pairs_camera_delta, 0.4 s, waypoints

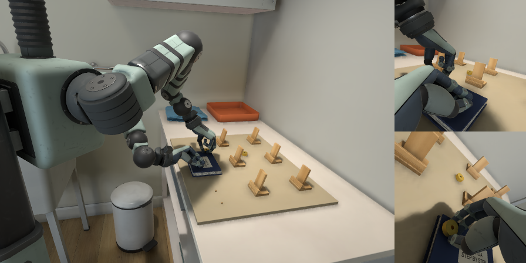R 37 75 943, -4 93 37, 99 8 -12, 9, tips 8 27 103, 21 54 106, 5 44 102, -8 36 47. L 16 110 827, 86 52 5, -29 56 -77, 0, tips 11 -34 104, 18 -40 105, 3 -41 105, -10 -42 102. Base. Camera 472, 4 -92 -38

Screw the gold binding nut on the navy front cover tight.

R: position x=+1 y=-2 z=+5 rotation rx=+0.5 ry=-0.3 rz=+0.0 grip=+5 thumb thumb_x=+0 thumb_y=-3 thumb_z=+0 index index_x=+0 index_y=+3 index_z=+0 middle middle_x=+0 middle_y=+3 middle_z=+0 ring ring_x=+0 ring_y=-1 ring_z=+0 | L: position x=+0 y=+6 z=+2 rotation rx=-0.2 ry=+0.1 rz=+0.5 thumb thumb_x=+1 thumb_y=-4 thumb_z=-1 index index_x=+0 index_y=-1 index_z=-1 middle middle_x=+0 middle_y=+1 middle_z=+0 ring ring_x=-1 ring_y=-1 ring_z=+1 | base forward=+0 left=+0 turn_left=+0.0
